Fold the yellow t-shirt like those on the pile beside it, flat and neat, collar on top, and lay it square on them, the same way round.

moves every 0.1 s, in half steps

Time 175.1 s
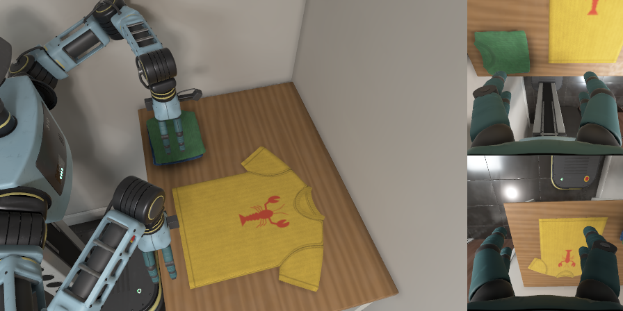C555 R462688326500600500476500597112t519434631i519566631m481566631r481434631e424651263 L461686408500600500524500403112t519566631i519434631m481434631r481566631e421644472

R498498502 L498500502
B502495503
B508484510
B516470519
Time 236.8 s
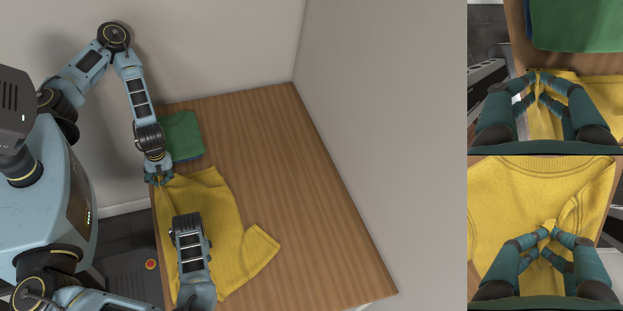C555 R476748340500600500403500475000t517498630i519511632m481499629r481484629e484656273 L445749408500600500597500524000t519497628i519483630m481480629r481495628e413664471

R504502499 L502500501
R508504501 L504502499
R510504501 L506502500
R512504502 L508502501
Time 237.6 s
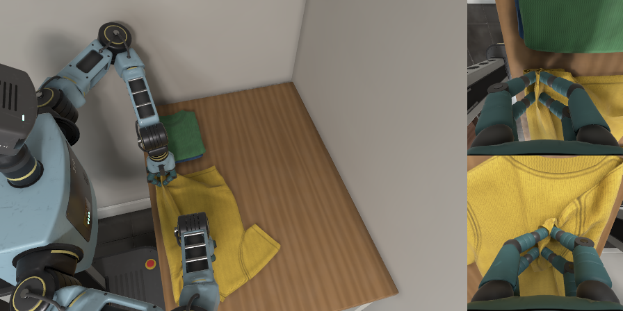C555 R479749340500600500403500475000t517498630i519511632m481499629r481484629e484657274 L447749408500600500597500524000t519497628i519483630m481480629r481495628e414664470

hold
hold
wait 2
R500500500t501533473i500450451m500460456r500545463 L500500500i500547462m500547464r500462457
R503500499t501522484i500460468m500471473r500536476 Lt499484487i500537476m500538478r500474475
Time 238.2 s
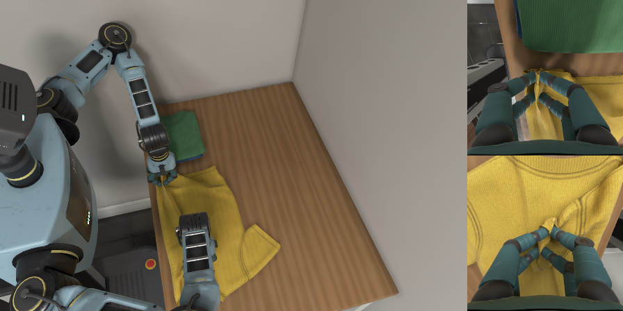C555 R480749341500600500403500475000t517498630i519511632m481499629r481484629e484657274 L447750408500600500597500524000t519497628i519483630m481480629r481495628e414665470

R504500499t501495498i500489492m500501496r500511495 L503500499t499510500i500512495m500513495r500504497
R506500500t501475501i500515499m500527502r500489501 L503500499t499528503i500490501m500492501r500531503
R506500502t501471502i500520499m500532502r500484502 L504498499t499533504i500485502m500488502r500536504
R506500502t501473502i500525501m500532502r500480503 L504498501t500530502i500480503m500484503r500536503
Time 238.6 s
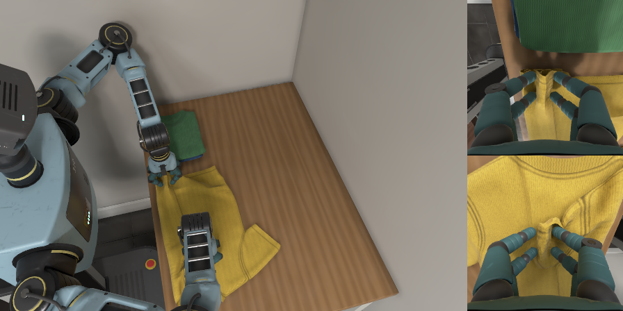C555 R481750341500600500403500475032t518474631i519523631m481522631r481476630e484657274 L448750408500600500597500524033t518525631i519476630m481475630r481522631e415665470

R506500502t501489501i500513501m500515501r500489502 Lt500512501i500489502m500491502r500517501
R506500500t500499500i500504500m500504500r500496500 L502500501t500502500i500497500m500497500r500505500
R506500500 L502500501i500504500m500504500r500496500
R506500500i500499500m500498500r500501500 L503500499t500489498i500518496m500518496r500482497
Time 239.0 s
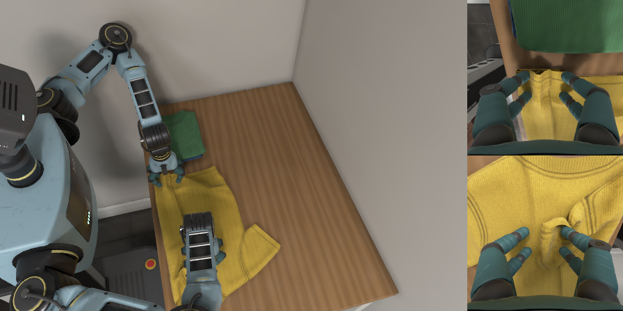C555 R482750341500600500403500475045t518469631i519531631m481531631r481469631e484657274 L449750409500600500597500524044t518531631i519471631m481471631r481531631e415664470

R506500502t500501500 L504500499t500481495i500530490m500530490r500470491
R506500502 Lt500482495r500473491
R506500502 L504500501t500507501i500487502m500487502r500511502
R506500500 Lt500514504m500477506
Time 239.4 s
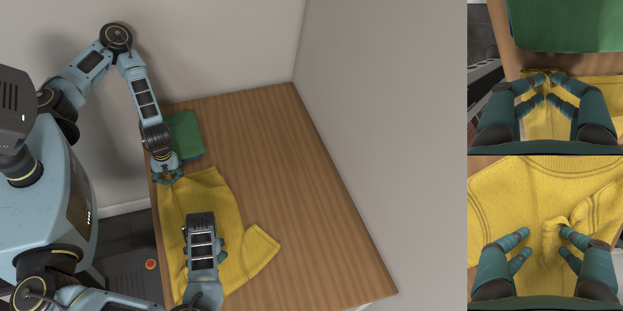C555 R483750342500600500403500475044t518470631i519530631m481530631r481470631e484658275 L449750409500600500597500524007t518516627i519493624m481491625r481510626e415664470

R506500500e501494509 L504498501m500475506r500523506
R506500500e501494509 Lm500488502r500511502
Re501496504 Lm500496501
hold
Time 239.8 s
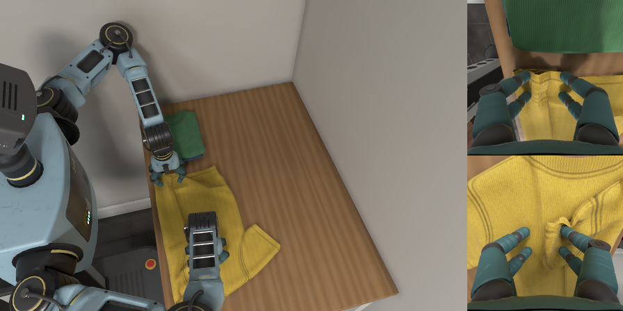C555 R485750342500600500403500475044t518470631i519530631m481530631r481470631e485657275 L450750409500600500597500524043t518530631i519470631m481469631r481531631e415664470

hold
R498498499
Lr500499500
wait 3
R498496499 L498496499t500493499i500510499m500511498r500489498
R498494499 L498490499t500477492i500533488m500534487r500466487
R498490499 L501484498t500464483i500550471m500550470r500450470
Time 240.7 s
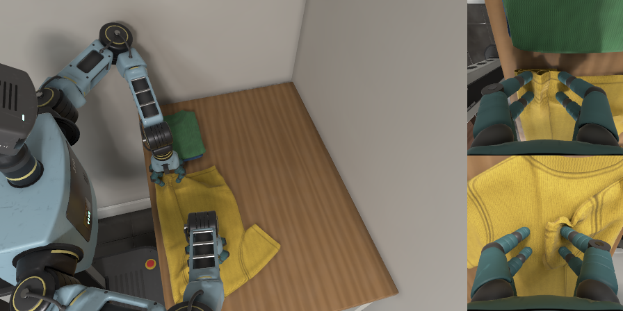C555 R485750342500600500403500475044t518470631i519530631m481530631r481470631e484657275 L450749409500600500597500524027t518522630i519479629m481479630r481520629e415664470

R498488499 L501482498t500503502i500495502m500495502r500505502
R499486497 L501480498t500516506i500479508m500481507r500519507
R499488497 L500480500t500519506i500475508m500478507r500523507
Lt500509502i500486503m500487503r500514503
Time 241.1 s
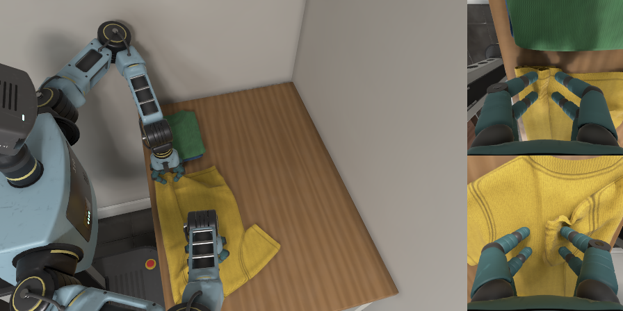C555 R485748342500600500403500475044t518470631i519530631m481530631r481470631e484656274 L450747409500600500597500524024t518522630i519482630m481481630r481518630e414663470

R498496499 L498492499t500502500i500496500m500496500r500504500
Lt500498500i500501500m500501500r500499500
hold
hold
R499498497 L500494500m500501500
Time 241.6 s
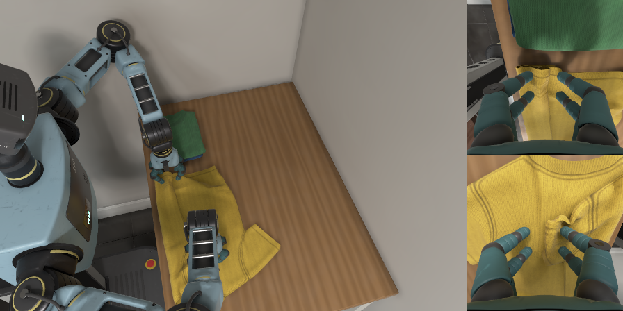C555 R485747342500600500403500475044t518470631i519530631m481530631r481470631e484656274 L450745409500600500597500524035t518526631i519474631m481474631r481526631e414663470

R501496498 L502490501
R503494499 L506484502500502500500
R503494499 L508480501
R503494499 L512478502500502500500
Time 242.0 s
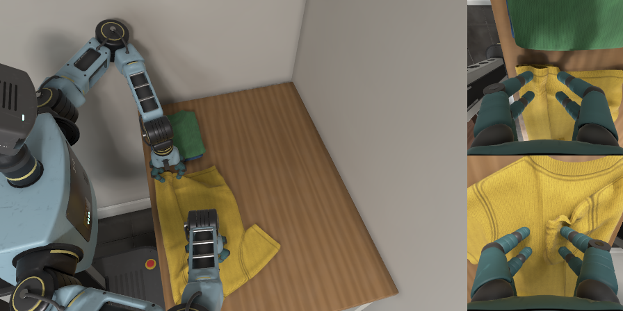C555 R485747342500600500403500475044t518470631i519530631m481530631r481470631e484655274 L451743409500600500597500524035t518525631i519475631m481474631r481525631e414662470

R503494499 L514478502500502500500
R504494499 L518478502500504500500
R504494499 L522476503
R506496500 L526478504500506500500
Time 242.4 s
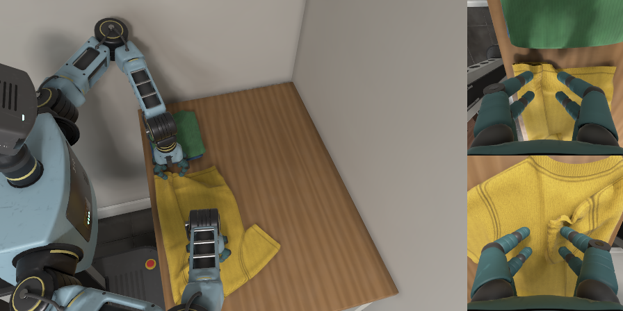C555 R486746342500600500403500475044t518470631i519530631m481530631r481470631e484655274 L454740410500600500597500522035t518525631i519475631m481474631r481525631e414661470

R506498500 L532480506500506500500
R508500501 L540482507500508500500
R508502501 L546482507501508498500
R509502499 L550484508501510498500
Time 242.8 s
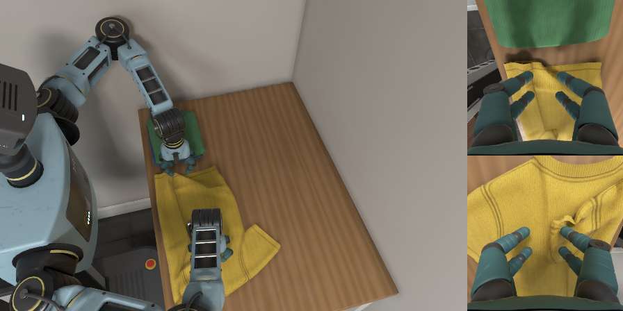C555 R487746342500600500403500475044t518470631i519530631m481530631r481470631e484655274 L460737411499600500598501518035t518525631i519475631m481474631r481525631e416659469

R507502498 L554486509501510498500
R504502499 L554490509500510500500
R503504499 L552494509500508500500
R500506500 L549498505498508499500e526496485
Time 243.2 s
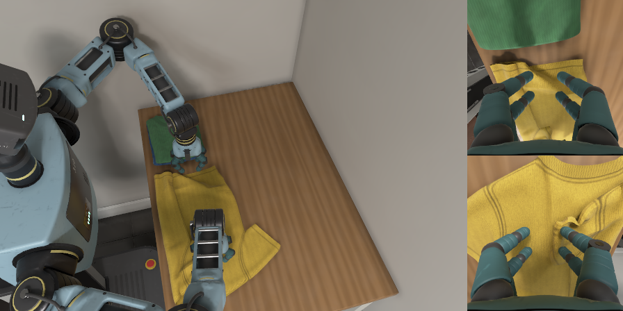C555 R489746342500600500403500475044t518470631i519530631m481530631r481470631e484656274 L469735413499600500599501513035t518525631i519475631m481474631r481525631e420659467

R500508500 L547502505499508497500e526492483
R500508500 L542504505501508498500e526496483
R500510500 L541506505501506498500
R499510497 L537508504501506498500
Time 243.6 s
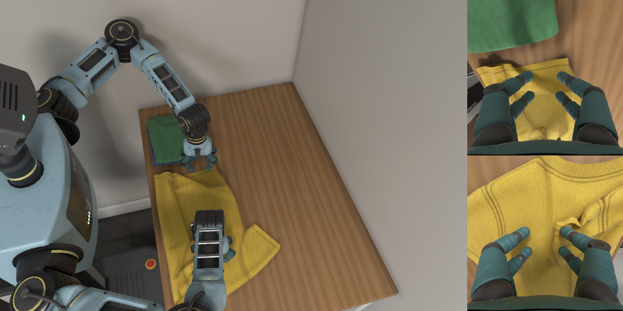C555 R489748342500600500403500475044t518470631i519530631m481530631r481470631e484656275 L477736414500600500600500509035t518525631i519475631m481474631r481525631e424658465

R499512497 L535510503501506498500
R498510499 L530510504501506498500
R498510499 L527512502
R498510499 L522512503500504500500
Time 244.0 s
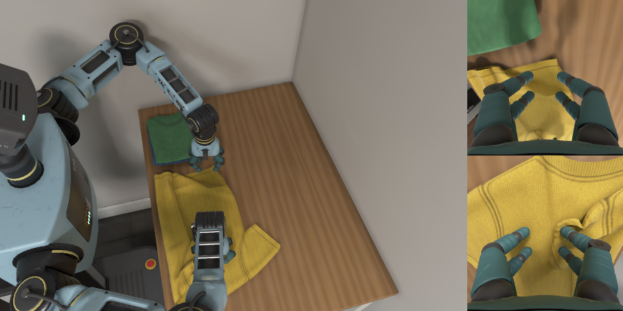C555 R489750342500600500403500475044t518470631i519530631m481530631r481470631e485657275 L482738414500600500600500506035t518525631i519475631m481474631r481525631e427659463

R498508499 L520510502500504500500
hold
R498502499 L506502500
hold
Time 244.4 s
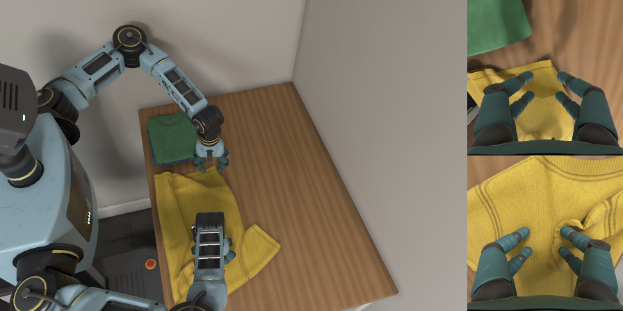C555 R489751342500600500403500475044t518470631i519530631m481530631r481470631e485658275 L485739415500600500600500504035t518525631i519475631m481474631r481525631e429660461

hold
L500504500500494500500
L502508501500488500500
L504514501500482500500
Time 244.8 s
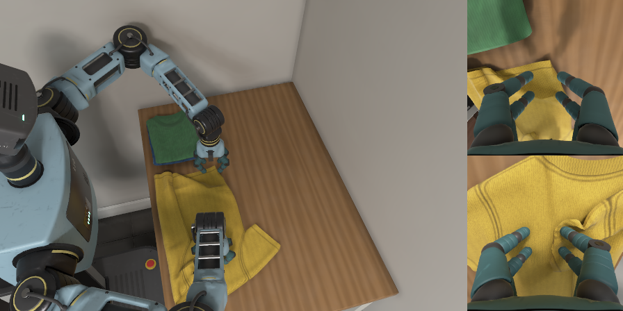C555 R489751342500600500403500475044t518470631i519530631m481530631r481470631e485658275 L485740415500600500600500508035t518525631i519475631m481474631r481525631e429660461

L504516501500476500500
L504520501500472500500
L504520499501470498500
L504522499501466498500
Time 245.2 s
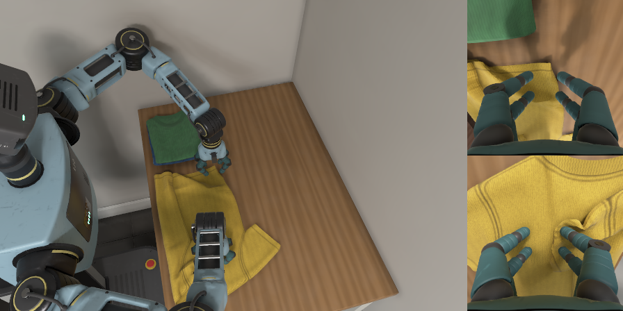C555 R489751342500600500403500475044t518470631i519530631m481530631r481470631e485658275 L486743415500600500597500523035t518525631i519475631m481474631r481525631e430662461

L504522501500464500500
L502524501500464500500
Ri500500501m500500501 L500522500500468500500
L500522500501476498500
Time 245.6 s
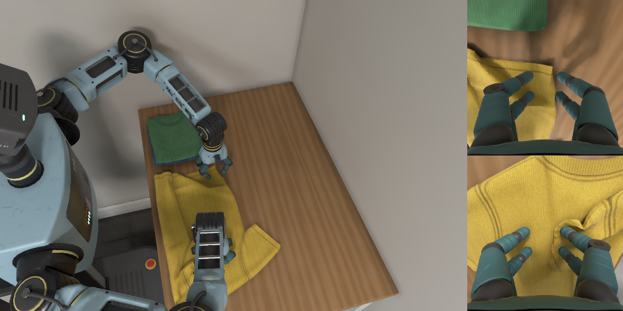C555 R489751342500600500403500475044t518470631i519530631m481530631r481470631e485658275 L487747415500600500591500541035t518525631i519475631m481474631r481525631e431664460

L498520499
L498520499
Ri500501500 L498518499
L498516499500500500500
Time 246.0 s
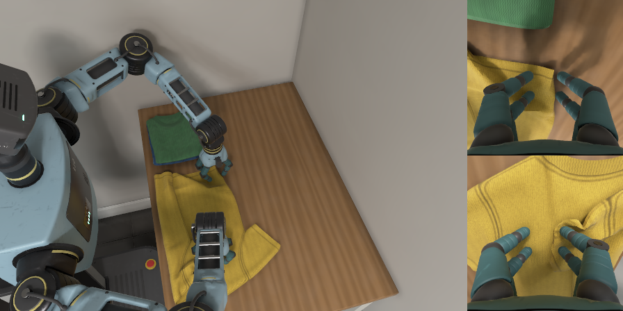C555 R489751342500600500403500475044t518470631i519530632m481530632r481470631e485658275 L487750415500600500589500545035t518525631i519475631m481474631r481525631e432665460

L498514499
L498510499
Rm500500499 L498508499
Ri500501499
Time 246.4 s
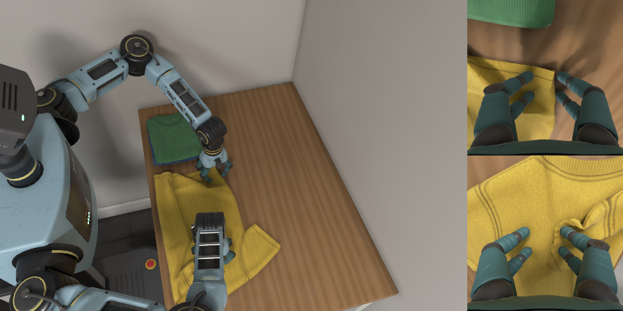C555 R489751342500600500403500475044t518470631i519530631m481530631r481470631e485658275 L487752415500600500590500545034t518525631i519475631m481475631r481525631e432666459

Rm500501499 L498506499
hold
Rm500501500 Li500499500
Lm500499500
hold
Lt500494500i500504500m500504500r500495500
Ri500500501m500501501
Lt500494500r500495500
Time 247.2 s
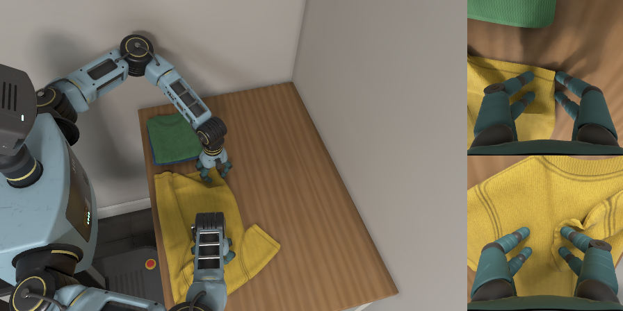C555 R489751342500600500403500475044t518470631i519530631m481530631r481470631e485658275 L487752415500600500590501545029t518522631i519477631m481476631r481523631e432666459

Lt500494500i500504501m500504501r500495500
Lt500494500i500504501r500495500
Lt500494500m500504501r500495500
Lt500494500i500505500m500505500r500495500
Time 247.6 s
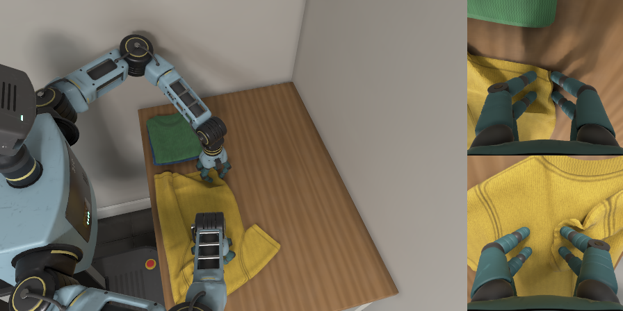C555 R489751342500600500403500475044t518470631i519530631m481530631r481470631e485658275 L487752415500600500590501545018t518515631i519480631m481479631r481517631e432666459

Lt500494500i500506500m500505500r500495500
Lt500494500i500506500m500505500r500495500
Lt500494500i500505500m500505500r500495500
Lt500494500i500505500m500505500r500495500
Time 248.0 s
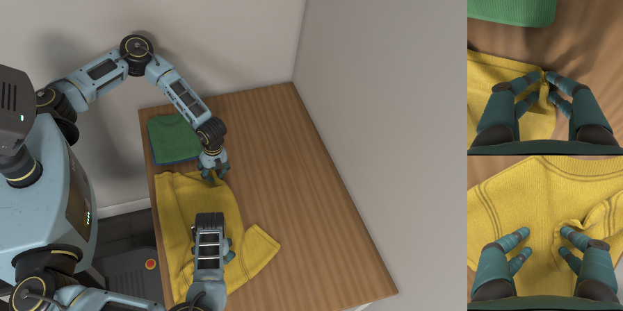C555 R489751342500600500403500475044t518470631i519530631m481530631r481470631e485658275 L487752415500600500590501545006t518508631i519485631m481483631r481512631e432666459

Ri500501500 Lt500494500i500505500m500505500r500495500
Lt500494500i500505500m500505500r500495500
Li500501500m500505500r500494500
Lm500505500r500494500
